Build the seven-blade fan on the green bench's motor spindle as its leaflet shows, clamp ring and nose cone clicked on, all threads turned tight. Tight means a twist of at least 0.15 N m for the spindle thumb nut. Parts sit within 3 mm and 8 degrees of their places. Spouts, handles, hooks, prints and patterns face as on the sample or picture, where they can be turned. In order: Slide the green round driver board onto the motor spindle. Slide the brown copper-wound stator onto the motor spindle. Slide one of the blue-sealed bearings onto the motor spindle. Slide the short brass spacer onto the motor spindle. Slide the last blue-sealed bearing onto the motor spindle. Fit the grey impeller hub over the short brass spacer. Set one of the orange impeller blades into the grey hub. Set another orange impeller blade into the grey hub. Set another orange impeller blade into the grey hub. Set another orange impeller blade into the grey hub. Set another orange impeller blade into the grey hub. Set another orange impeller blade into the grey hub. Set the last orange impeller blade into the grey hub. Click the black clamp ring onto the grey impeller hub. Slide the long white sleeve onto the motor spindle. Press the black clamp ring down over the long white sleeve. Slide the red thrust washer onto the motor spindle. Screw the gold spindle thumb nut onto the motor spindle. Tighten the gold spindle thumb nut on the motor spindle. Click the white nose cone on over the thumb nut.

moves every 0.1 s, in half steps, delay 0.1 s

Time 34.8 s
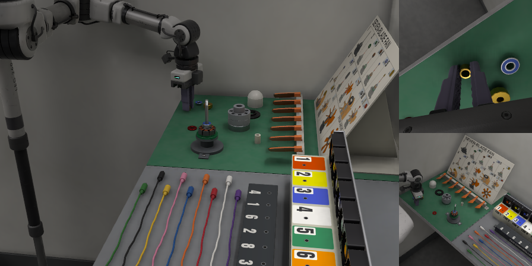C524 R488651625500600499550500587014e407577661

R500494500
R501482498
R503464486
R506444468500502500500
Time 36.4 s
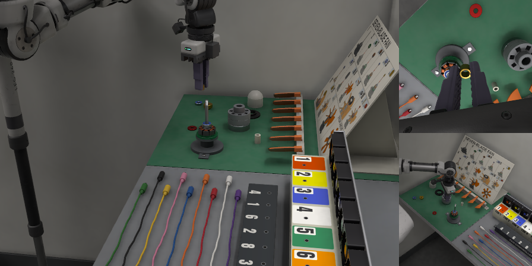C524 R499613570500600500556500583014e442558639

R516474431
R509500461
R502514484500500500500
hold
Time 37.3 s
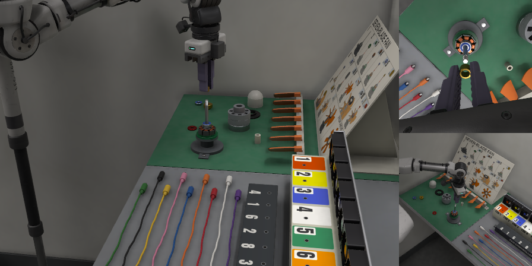C524 R501613561500600500557500582014e448557633

R500526500
R500524500
R500518500
R500514500
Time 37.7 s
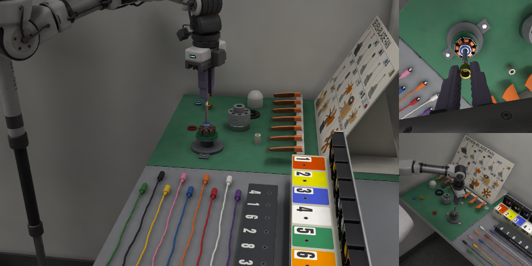C524 R501618560500600500557500582014e448560633

R500512500
R500508500
hold
hold
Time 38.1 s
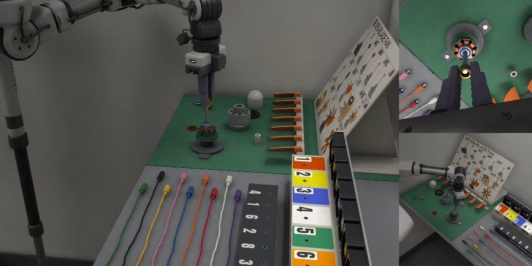C524 R501620560500600500557500582014e448561633

R500510500e501498498
R500524500
R500542500
R500552500
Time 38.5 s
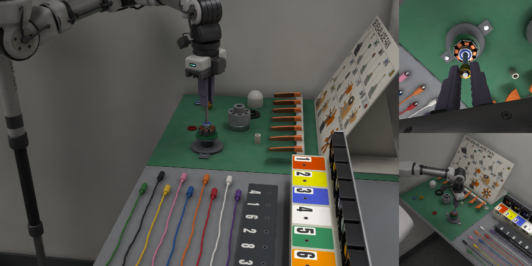C524 R501624560500600500557500582014e449562633

R500550500
R500540500
R500530500e502512501
R500522500e499504502
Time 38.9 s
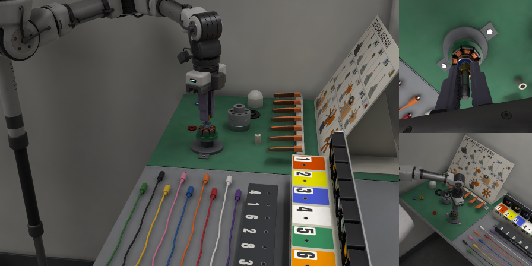C524 R501633560500600499557501582014e449567634

hold
R500504500
hold
hold
R500504500500500500510
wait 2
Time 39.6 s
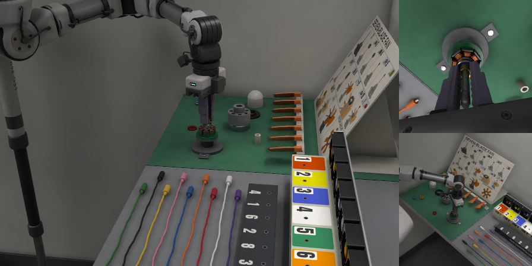C524 R501634560500600500557500582014e449567633

hold
hold
hold
R500492500
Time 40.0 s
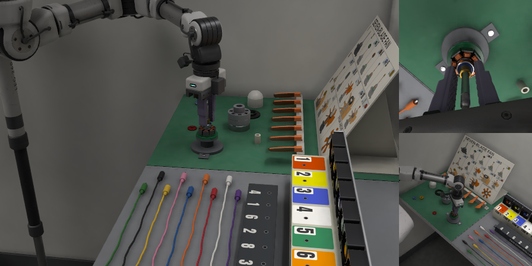C524 R501634560500600500557500582024e449567634

R500482500
R500460500
R500436500
R500414504e489456500
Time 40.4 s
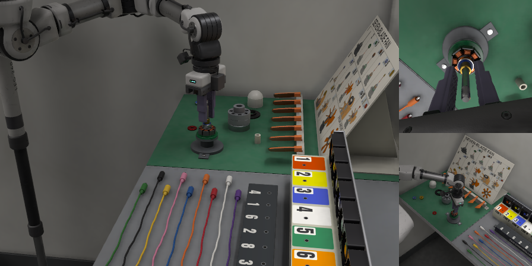C524 R501629560500600500557500582024e449564634

R500404511e484450502
R497426535500500500513e475464516
R495476569e460494538
R494522594e447514555
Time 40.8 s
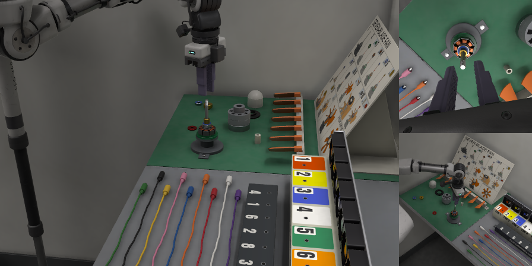C524 R501613565500600500557500582024e444557637

R493542602e444526556
R493546600e443526553
R493546600
R492546600
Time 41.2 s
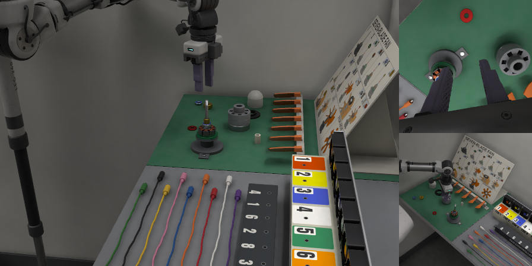C524 R500620585500600499557500582037e432563648

R492546600
R493546600e446526535
R493546600e448518529
R493546600
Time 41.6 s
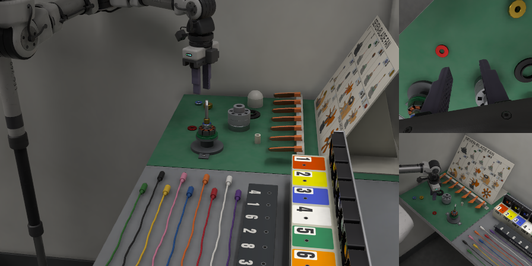C524 R498630605500600499557501582037e421568655

R492546600
R492544598
R493546596e462520515
R494548581
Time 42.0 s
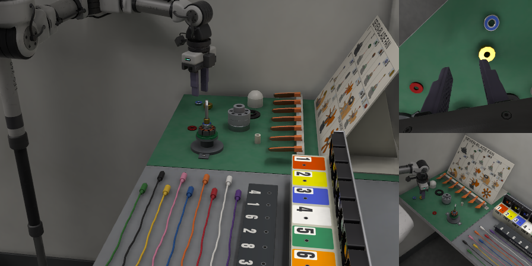C524 R497639625500600499557501582037e413574659

R497554559
R498550533
R499540515
R500524504
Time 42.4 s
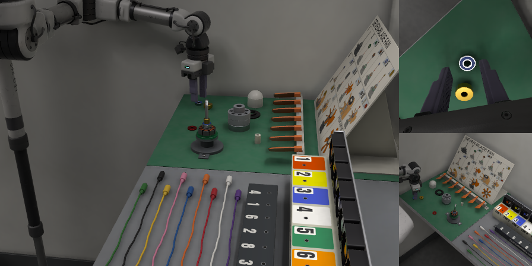C524 R496649636500600499557501582037e410579660

hold
R500502500
hold
hold
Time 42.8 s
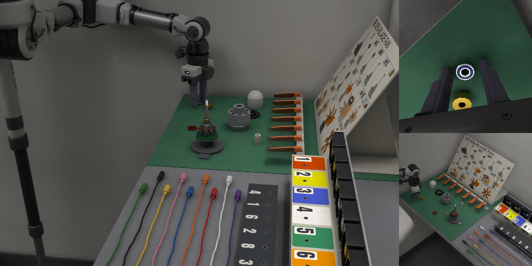C524 R496651636501600499557500582037e410580660

R500500500500500500463
hold
hold
hold
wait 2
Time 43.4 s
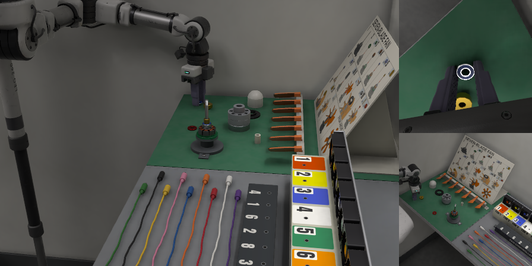C524 R496651636501600499557500582022e410580660

R501498498
R501488496
R502474490500504500500
R502460467500514500500e510474497
R504450439500524500500e523468492
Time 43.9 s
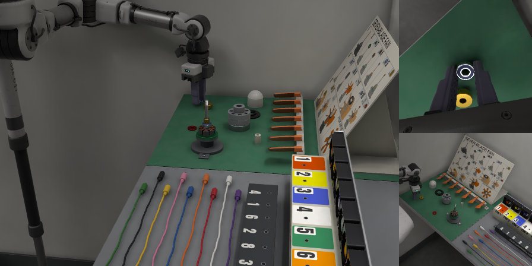C524 R496648635501600499559500581022e411578660

R506444417500532500500e530468488
R506446406499536502500e536472484
R508440402500538500500
R506442401500538500500
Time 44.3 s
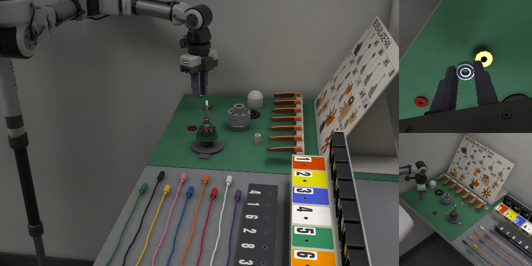C524 R497637618500600499575500566022e418571657

R506442401500540500500
R508442402500540500500e553470469
R508442402499538502500e551470468
R507442404499538502500e553468463
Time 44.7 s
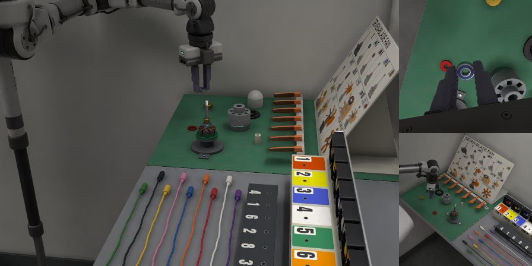C524 R499625598500600500591500543022e428566651

R508444402500538500500e554472459
R508442402500538500500e553474456
R506442401500538500500e555476451
R507446404498538499500e552476447
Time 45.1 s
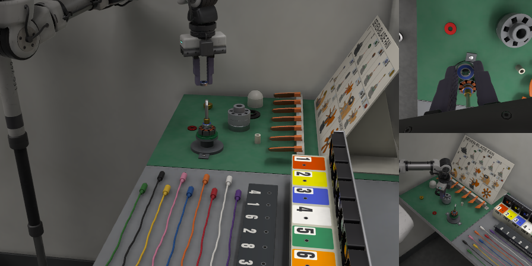C524 R500613579500600500599500517022e439560642

R507464410498536499500e550484448
R506484423500530500500e543494455
R503508452500518500500e528504472
R502522479500508500500
